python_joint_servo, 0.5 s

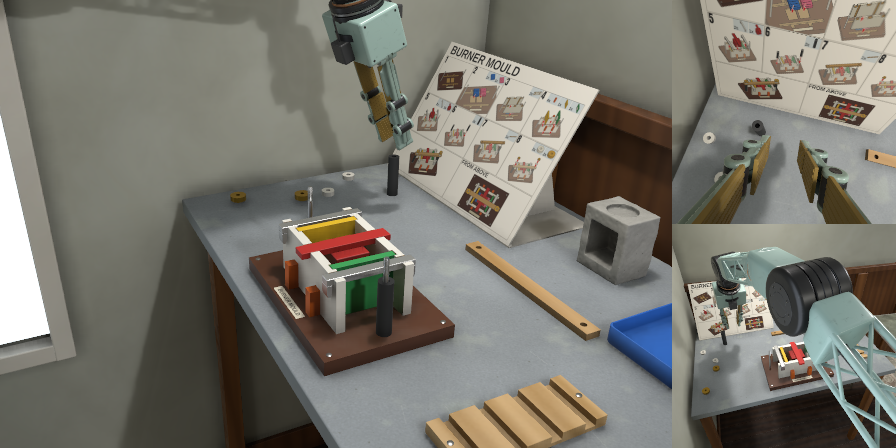R joints -16 66 42 -4 53 11, 1175 315 160, 34 4 -94, 13 -99 1, 43. Torso joints 123. Base. Camera 580 -729 571, 37 81 -45, 91 -42 0
arm.servo_j([-0.285, 1.150, 0.725, -0.075, 0.923, 0.185])
arm.gripper.move(0.043)
torso.move(0.123)
base.move(0.000, 0.000, 0.000)

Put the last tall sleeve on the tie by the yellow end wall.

arm.servo_j([-0.309, 1.263, 0.544, -0.014, 0.918, 0.040])
